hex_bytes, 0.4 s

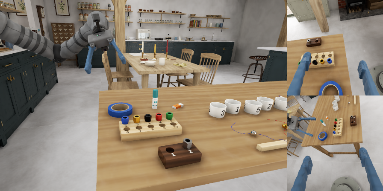R -351 -40 278, 55 66 50, 45 28 -85, 124. L -142 115 632, 25 62 -75, -96 28 -9, 124. Camera 348, 1 35 94, 100 -2 0

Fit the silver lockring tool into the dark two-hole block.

8008018008008008000008CE4F4B8C9337675AC421
